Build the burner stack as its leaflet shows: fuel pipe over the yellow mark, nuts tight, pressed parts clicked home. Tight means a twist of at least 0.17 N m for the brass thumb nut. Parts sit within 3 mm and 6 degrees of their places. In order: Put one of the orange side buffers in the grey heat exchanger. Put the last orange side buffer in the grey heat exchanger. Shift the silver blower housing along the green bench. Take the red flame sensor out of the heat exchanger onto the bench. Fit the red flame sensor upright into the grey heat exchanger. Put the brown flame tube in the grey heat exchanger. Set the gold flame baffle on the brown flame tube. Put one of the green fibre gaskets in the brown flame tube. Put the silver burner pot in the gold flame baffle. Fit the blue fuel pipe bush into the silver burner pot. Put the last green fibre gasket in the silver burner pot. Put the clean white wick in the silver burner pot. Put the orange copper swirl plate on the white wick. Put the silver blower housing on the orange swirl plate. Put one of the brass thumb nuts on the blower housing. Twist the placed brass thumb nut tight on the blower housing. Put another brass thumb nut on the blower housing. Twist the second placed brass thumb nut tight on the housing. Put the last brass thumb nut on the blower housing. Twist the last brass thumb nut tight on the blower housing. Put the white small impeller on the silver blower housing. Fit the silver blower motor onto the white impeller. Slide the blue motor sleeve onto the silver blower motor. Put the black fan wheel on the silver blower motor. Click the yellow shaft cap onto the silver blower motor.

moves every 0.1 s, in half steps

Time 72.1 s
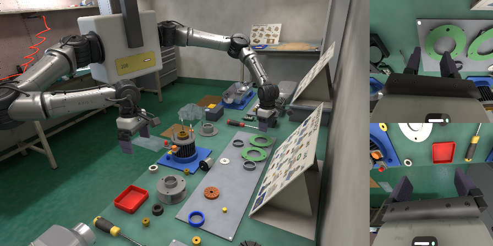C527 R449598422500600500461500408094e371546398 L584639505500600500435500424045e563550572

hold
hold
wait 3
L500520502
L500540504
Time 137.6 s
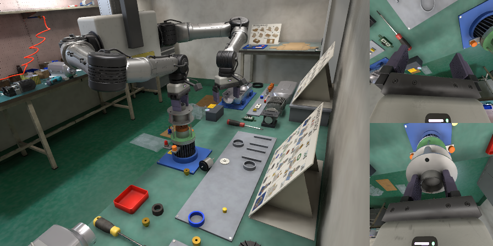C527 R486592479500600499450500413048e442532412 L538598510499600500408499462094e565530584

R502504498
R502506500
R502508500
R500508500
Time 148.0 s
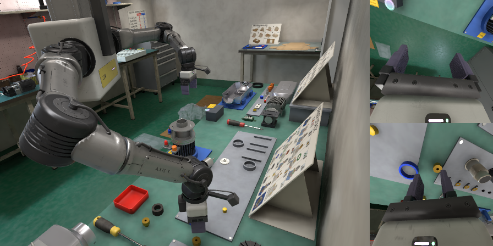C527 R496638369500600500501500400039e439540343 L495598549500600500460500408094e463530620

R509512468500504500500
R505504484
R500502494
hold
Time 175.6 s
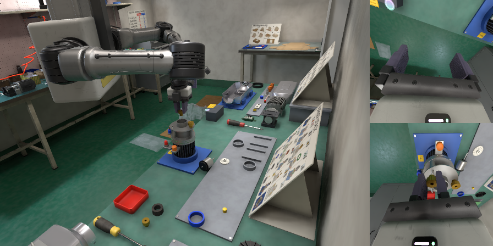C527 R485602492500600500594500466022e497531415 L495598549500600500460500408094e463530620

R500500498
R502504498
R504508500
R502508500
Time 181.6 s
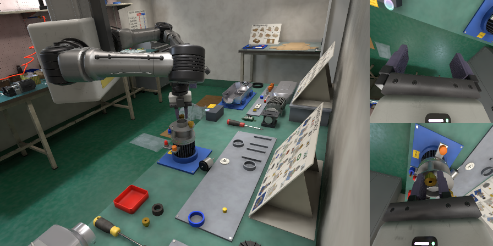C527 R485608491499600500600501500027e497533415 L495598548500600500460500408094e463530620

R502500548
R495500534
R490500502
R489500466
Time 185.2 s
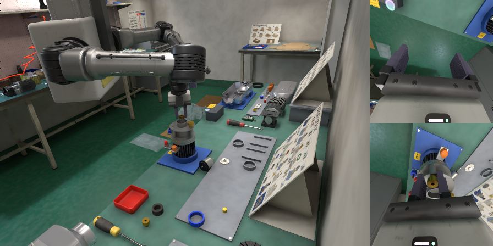C527 R485608491500600500600500500027e497533417 L496598549500600500460500408094e463530620

R509500486
R509500524
R504500548
R498500542
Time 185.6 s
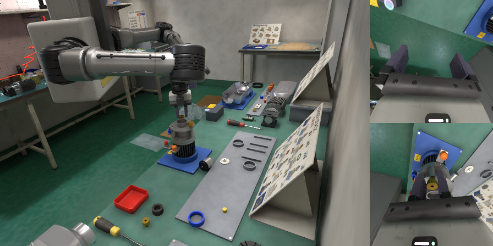C527 R485608496500600500600500500026e497533419 L495598549500600500460500408094e463530620

R493500516
R489500476
R494500450
R504500458
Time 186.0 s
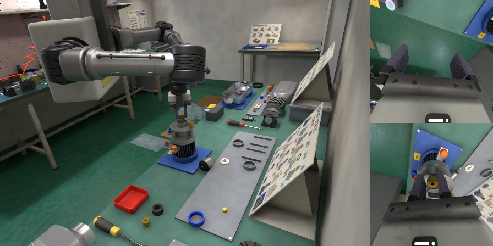C527 R485608491500600500600500500026e497533417 L496598549500600500460500408094e463530620

R509500484
R509500524
R504500550
R498500542
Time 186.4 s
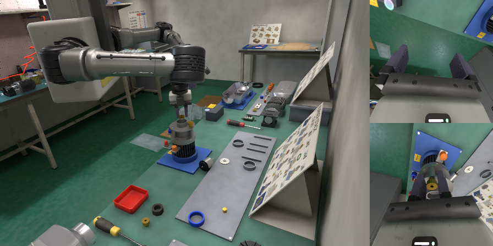C527 R485608496499600500600501500026e497534419 L495598549500600500460500408094e463530620

R491500514
R489500474e499490478
R496500452
R505500460
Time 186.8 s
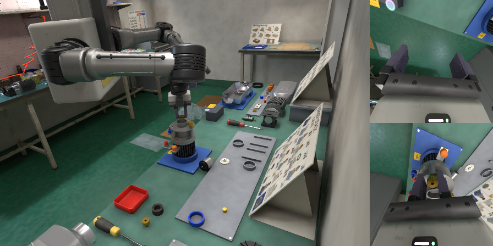C527 R485608491500600500600500500026e497533417 L496598549500600500460500408094e463530620

R509500486
R511500526
R504498548
R498498542
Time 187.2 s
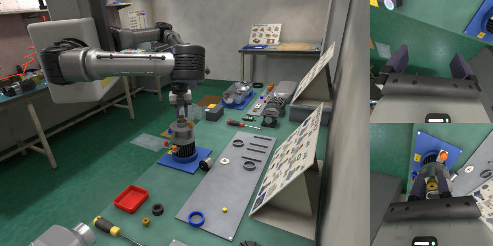C527 R485608496499600500600501500026e497533419 L495598549500600500460500408094e463530620

R491498516
R489500476
R496502450
R504502458
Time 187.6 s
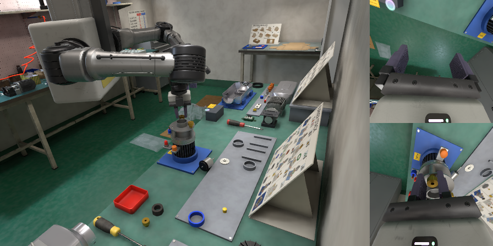C527 R485608491500600500600500500026e497533417 L496598549500600500460500408094e463530620

R507502484
R509500526
R506498550e506500546
R498498542e504500542
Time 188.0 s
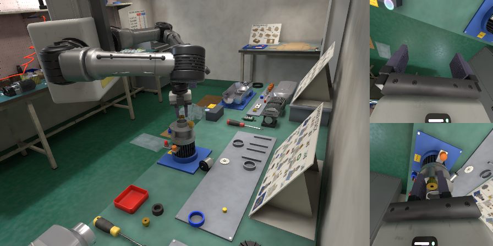C527 R485608496500600500600500500026e497533419 L495598549500600500460500408094e463530620

R491500514e501500516
R489502474e499494476
R494502450
R504500458
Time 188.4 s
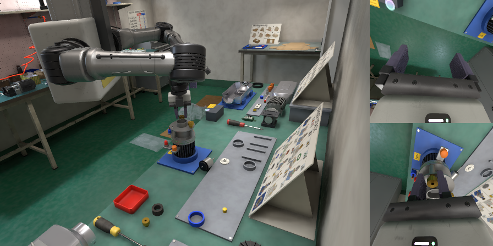C527 R485608491500600500600500500026e497533417 L496598549500600500460500408094e463530620

R509498486
R511498524
R504498548
R498498542
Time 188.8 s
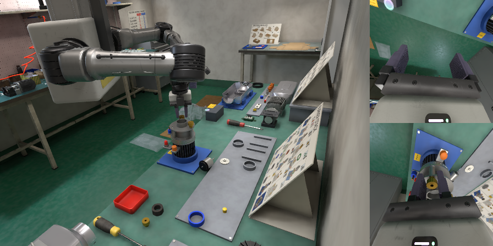C527 R485608495500600500600500500026e497533419 L495598548500600500460500408094e463530620

R491500518
R489500476
R494502452
R504502456
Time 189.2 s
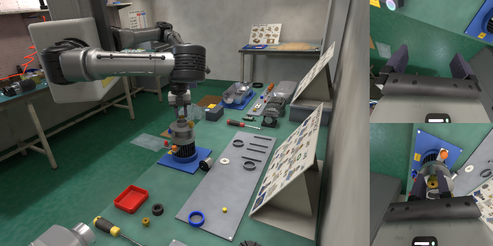C527 R485608492500600501600500500027e497533417 L496598549500600500460500408094e463530620

R507502478498494502503
R500500508500452500500
R489498526500416500474e505482532
R489500522500432500500
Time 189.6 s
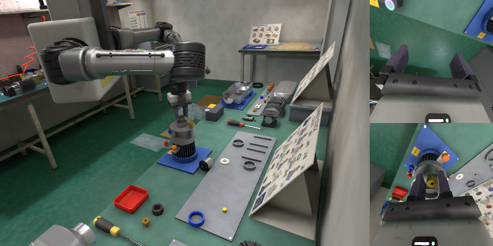C527 R484608493500600500593500537030e497531418 L495598549500600500460500408094e463530620

R494500508500472500500
hold
hold
hold
hold
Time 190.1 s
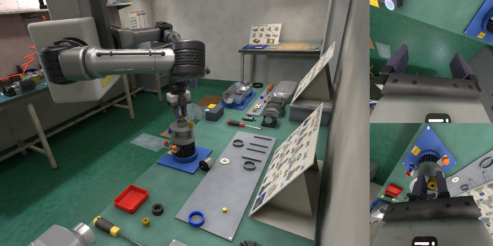C527 R484608494500600500591500542024e497531419 L495598549500600500460500408094e463530620

hold
R504500500500536500500
R508500502500572500500
R510500502500590500500
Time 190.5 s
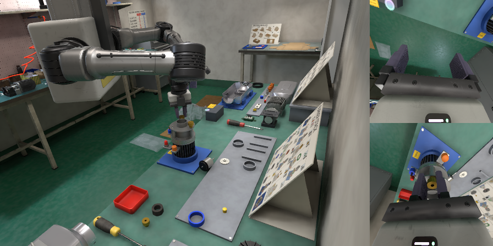C527 R485608494500600500599500512023e497532419 L496598549500600500460500408094e463530620

R510500500500590500500e498514496
R510500500500592500500e498512496
R510500498500588500500e498514494
R500500500500496500500 L500500500
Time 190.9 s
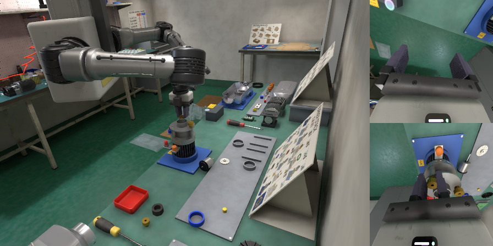C527 R486608493500600500590500456023e497535417 L495599549500600500460500408094e463530620

hold
hold
hold
hold
R502500500500528500500
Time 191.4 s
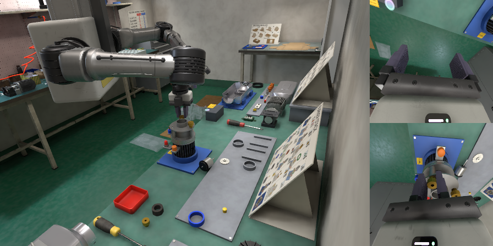C527 R486608494500600500596500473022e497535417 L496598549500600500460500408094e463530620

R506500500500554500500
R504500500500546500500
R502500500500522500500
hold
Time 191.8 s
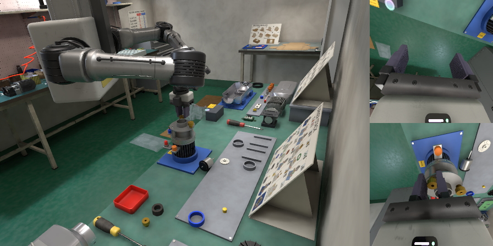C527 R487608494500600500587500451023e497536417 L496598549500600500460500408094e463530620

hold
R500500500500504500510
R500500500500504500507
hold
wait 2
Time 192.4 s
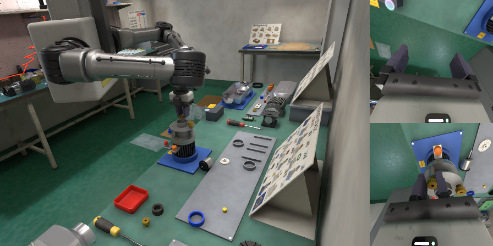C527 R487608494500600500587500450027e496536417 L496598549500600500460500408094e463530620

hold
R500496498e500492502
R498478492e500480496
R493460480500502500500e499468476
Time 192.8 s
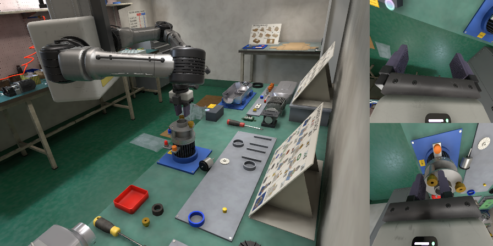C527 R486606493500600500586500449030e497534416 L495598549500600500460500408094e463529620

R482466441500508500500e492472438
R470482401500514500509
R461502377500516500500
R459512373500516500500
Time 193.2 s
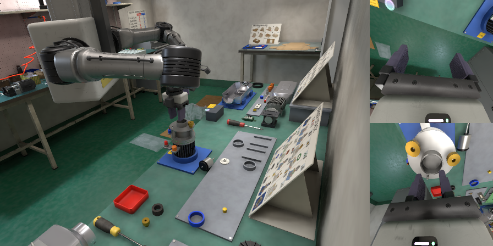C527 R480603473501600500581500441038e493531399 L496598549500600500460500408094e463530620

R459522375500518502500
R461530377498518502500e438508380
R463538377498516500500e428508387
R464542381500516500500
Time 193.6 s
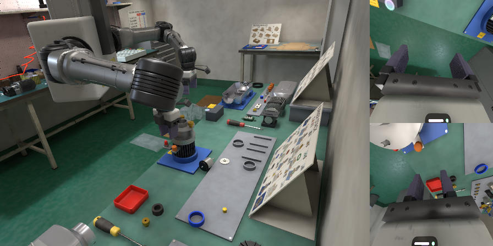C527 R473609447500600500573500432039e480533374 L496598549500600500460500408094e463529620

R462546381500516500500
R462548381498516500500
R462548381498516500500e370528401
R464548383500516500500e361522411
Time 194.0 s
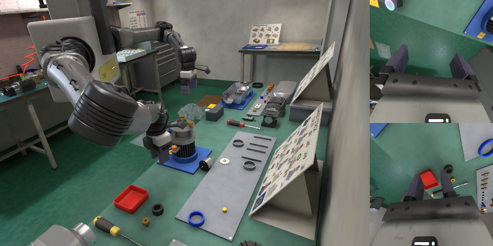C527 R465619423500600500565500424039e457537352 L496598549500600500460500408094e463530620

R462548381500516500500e353514423
R464548381498516500500
R464548383498516500500
R466548389500514500500
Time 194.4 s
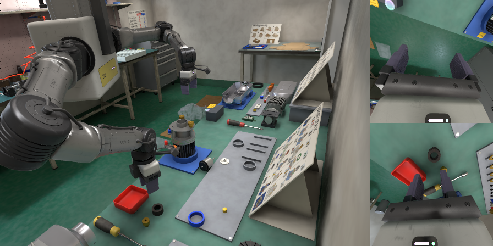C527 R457629399500600500556500417039e429538339 L495598549500600500460500408094e463530620

R471548407500512500500
R477546429500510500500
R489542460
R497536486
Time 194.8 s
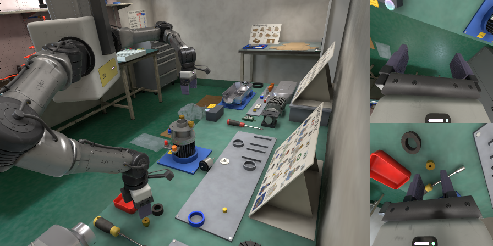C527 R453638386500600501551501414039e417537337 L495598549500600500460500408094e463530620

R502522500
hold
hold
hold
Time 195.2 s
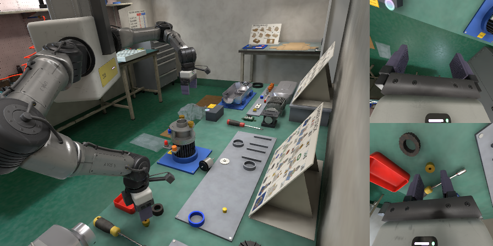C527 R453640386500600500551500414039e419538337 L495598549500600500460500408094e463530620

R496520500500502500500
R492538502500504500500
R494546502
R498542502e518526507
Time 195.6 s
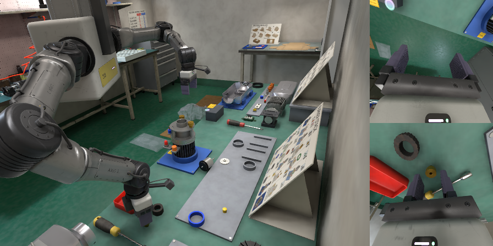C527 R452647386500600500550500413039e423541338 L495598549500600500460500408094e463530620

R500536500e512526508
R498528500e508520506
R500516500e506510504
Re502506502
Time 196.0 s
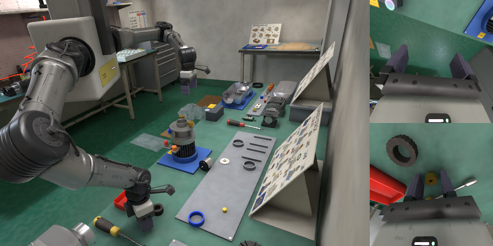C527 R452652386500600500550500413039e425545339 L496598549500600500460500408094e463530620

R500500500
R498500500500500500461
hold
R500500500
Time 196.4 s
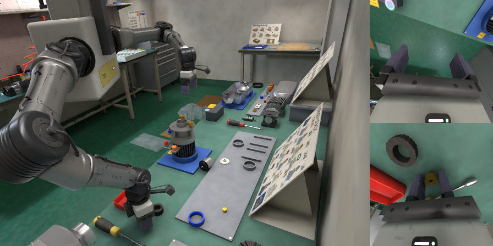C527 R452652387500600500550500413028e425545339 L496598549500600500460500408094e463530620

hold
hold
hold
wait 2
R502476504
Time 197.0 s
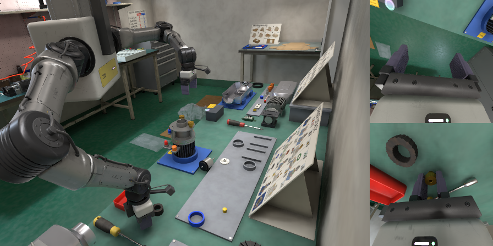C527 R452652386500600500550500413023e425545339 L496598549500600500460500408094e463530620

R505452514
R512436544498504500500
R519432577500506500500
R526432603500506500500
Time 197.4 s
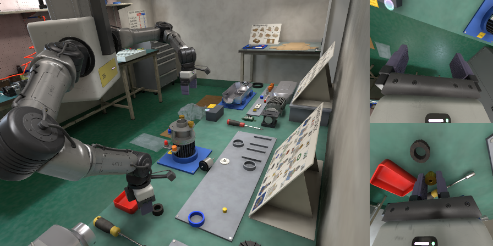C527 R454641395500600500548500412023e425543339 L495598549500600500460500408094e463530620

R528436609500504500500
R528440611500506500500e589522535
R528440611502506500500
R530438611502506500500
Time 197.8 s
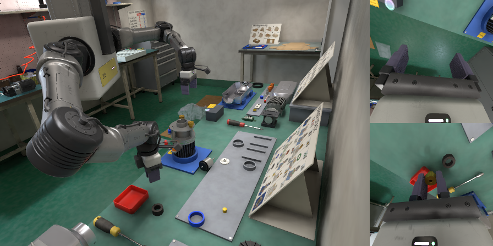C527 R460628418500600500544500410023e442547346 L495598549500600500460500408094e463529620

R528440611500506500500
R528440611500506500500e609516576
R528440611502506498500e607508588
R528438611502506500500e604500594
